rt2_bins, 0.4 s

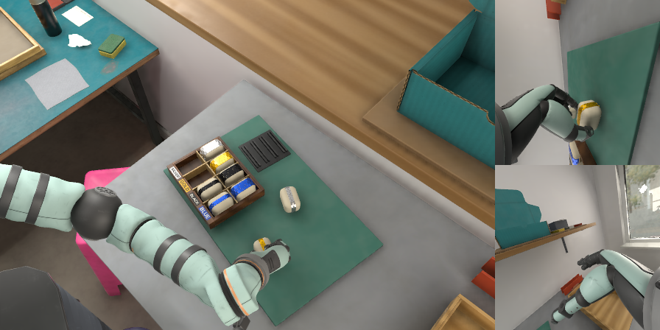R 451 -254 400, 69 56 -45, 67 -73 12, 81, tips 13 -10 103, 18 89 104, 3 90 105. L 546 -8 39, 4 65 -76, -100 7 0, 21, tips 13 -16 104, 13 -62 105, 5 -36 62. Base. Camera 406 -331 863, 20 52 -83, 90 -43 -6

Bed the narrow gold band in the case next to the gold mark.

0 128 128 128 128 128 128 0 128 128 128 128 128 128 128 128 128 128 128 132 128 128 128 241 128 125 127 128 131 127 128 128 125 128 128 128
